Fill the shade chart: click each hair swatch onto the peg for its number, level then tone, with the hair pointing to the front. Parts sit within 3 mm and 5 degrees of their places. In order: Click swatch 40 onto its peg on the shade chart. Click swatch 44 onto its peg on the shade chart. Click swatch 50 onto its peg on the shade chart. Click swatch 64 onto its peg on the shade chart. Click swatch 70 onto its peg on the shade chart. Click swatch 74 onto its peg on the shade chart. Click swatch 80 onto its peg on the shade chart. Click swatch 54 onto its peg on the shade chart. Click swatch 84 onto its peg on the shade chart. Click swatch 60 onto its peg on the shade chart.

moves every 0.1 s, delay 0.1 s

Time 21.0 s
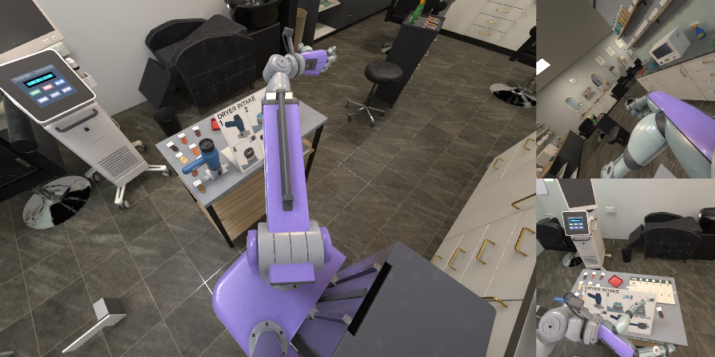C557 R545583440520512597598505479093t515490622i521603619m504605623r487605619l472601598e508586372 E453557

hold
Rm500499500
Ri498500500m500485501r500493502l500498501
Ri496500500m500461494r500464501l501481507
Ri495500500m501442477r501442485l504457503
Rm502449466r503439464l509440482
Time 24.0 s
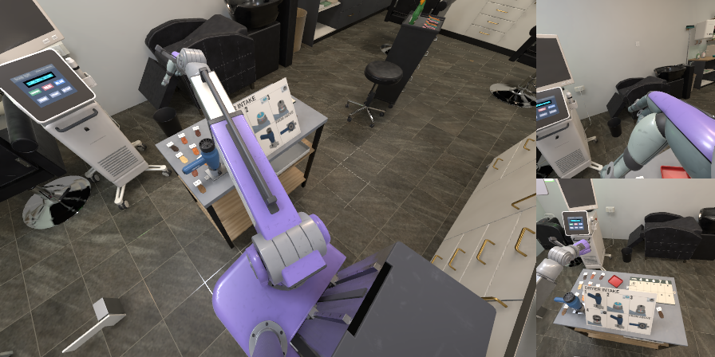C557 R401610445428569507498488599065t515490622i516603619m507536586r491531579l482533570e453586393 E453557

R497520491491500488500
R499510495495500493500
hold
hold
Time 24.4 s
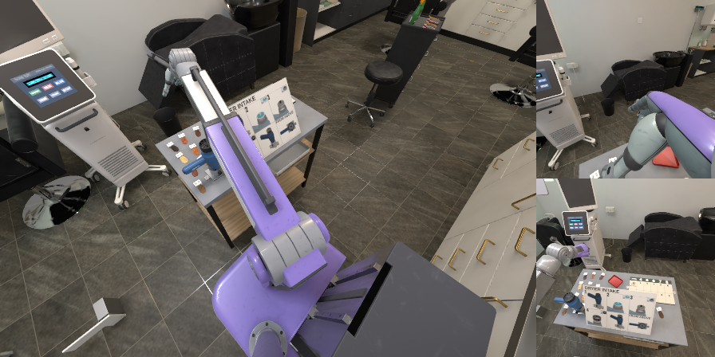C557 R399618441438579499498500600065t515490622i516603619m507536586r491531579l482533570e446586393 E453557

hold
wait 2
R502498499
hold
hold
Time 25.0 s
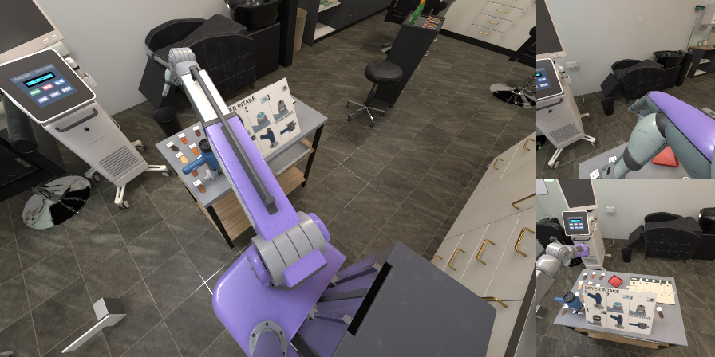C557 R399618441439579498498500600065t515490622i516603619m507536586r491531579l482533570e446586393 E453557

hold
hold
B500497500
B500492499
R502499501 B500486499
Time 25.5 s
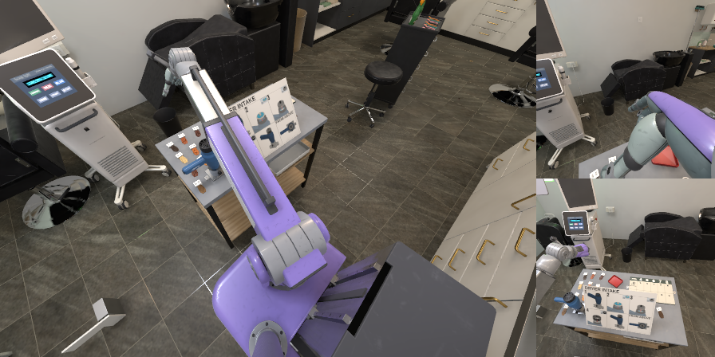C556 R400617441439579498498500600065t515490622i516603619m507536586r491531579l482533570e446586393 E453557

B500480499
B500474499
B500468498
B500463498
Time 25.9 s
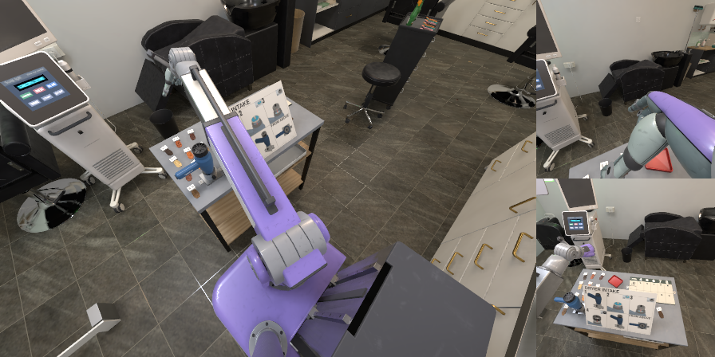C556 R400617442439579498498500600065t515490622i516603619m507536586r491531579l482533570e445586392 E453557

B500458497
B500453497
B500449497
B500445497
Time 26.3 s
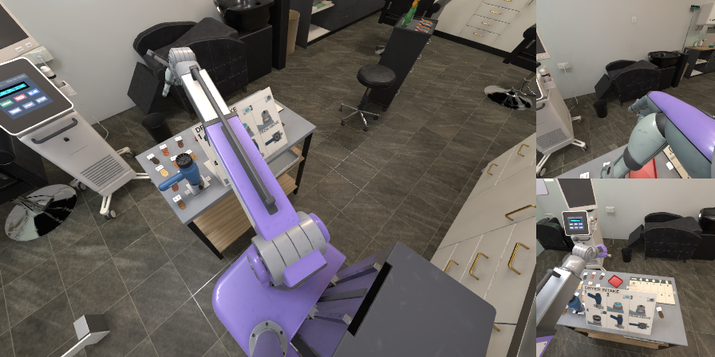C557 R400617442439579498498500600065t515490622i516603619m507536586r491531579l482533570e444586391 E453557

B500440496
B500437496
B500434496
B500432496
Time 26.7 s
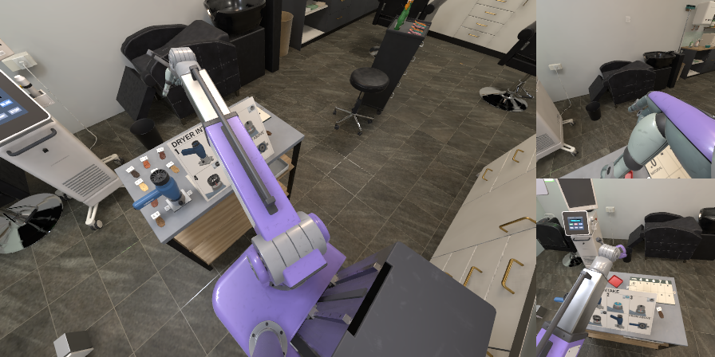C557 R399618441439579498498500600065t515490622i516603619m507536586r491531579l482533570e444586391 E453557

B499429496
B499428495
B500426495
B500425496
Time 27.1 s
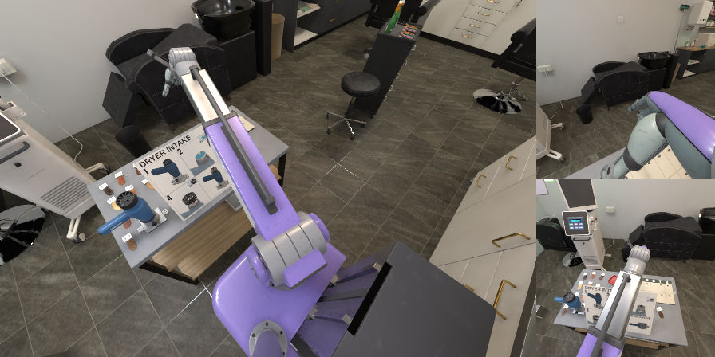C556 R400617442439579498498500600065t515490622i516603619m507536586r491531579l482533570e443586391 E453557

B500426496
B500426495
B500426495
B500428496
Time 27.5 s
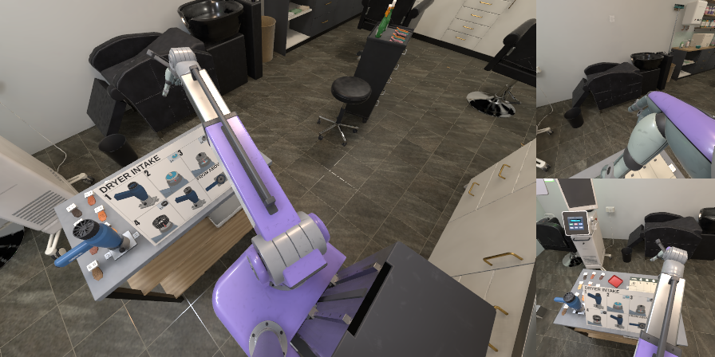C557 R400618441439579498498500600065t515490622i516603619m507536586r491531579l482533570e443586390 E453557

B500428496
B499430495
B499434496
B500437496
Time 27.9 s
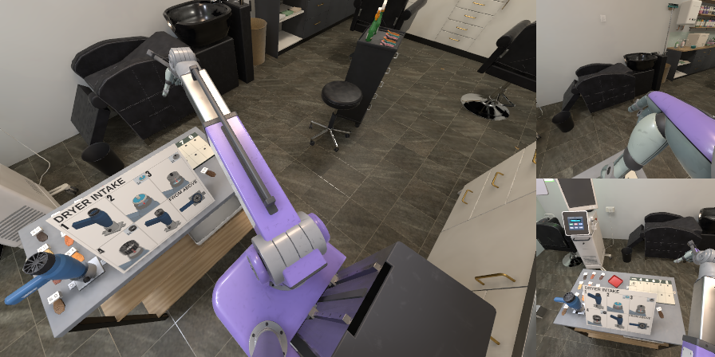C557 R400618441439579498498500600065t515490622i516603619m507536586r491531579l482533570e443586390 E453557

B500440496
B500444497
B500448497
B500453497
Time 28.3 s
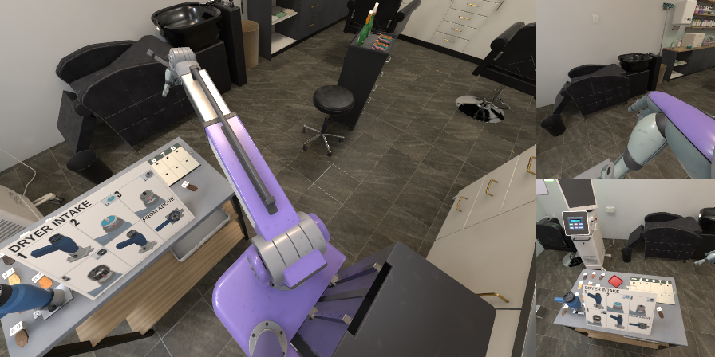C557 R399618441439579498498500600065t515490622i516603619m507536586r491531579l482533570e444586391 E453557

B500458497
B500463498
B500467498
B500473498
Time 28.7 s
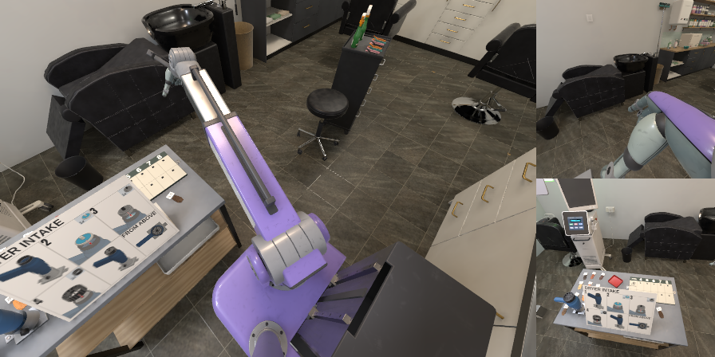C557 R399618441439579498498500600065t515490622i516603619m507536586r491531579l482533570e445586392 E453557

B500479499
B500485499
B500491499
B500496500
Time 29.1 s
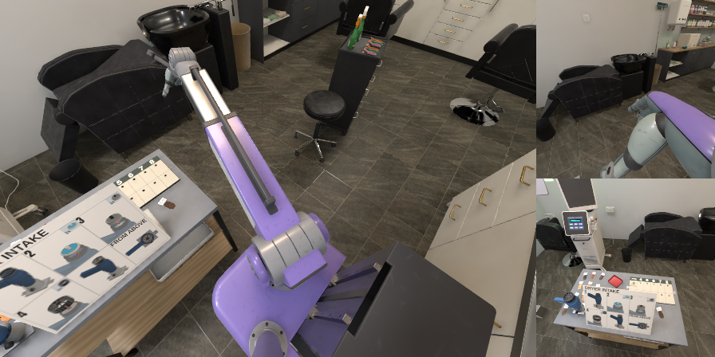C557 R399618441439579498498500600065t515490622i516603619m507536586r491531579l482533570e446586393 E453557

B500497504
B500493510
B500487517
B500481525
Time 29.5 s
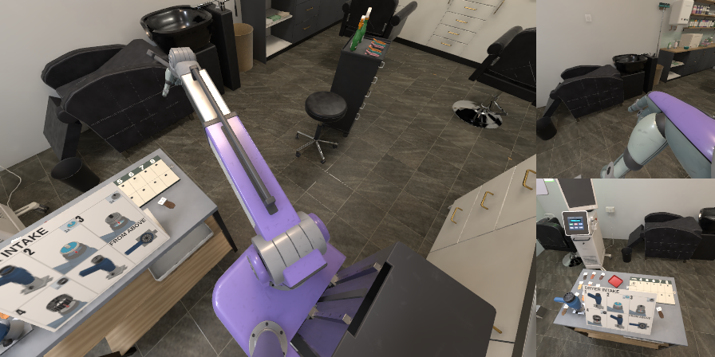C556 R400617442439579498498500600065t515490622i516603619m507536586r491531579l482533570e447586394 E453557

B501476532
B501471538
B501467544
B502463549
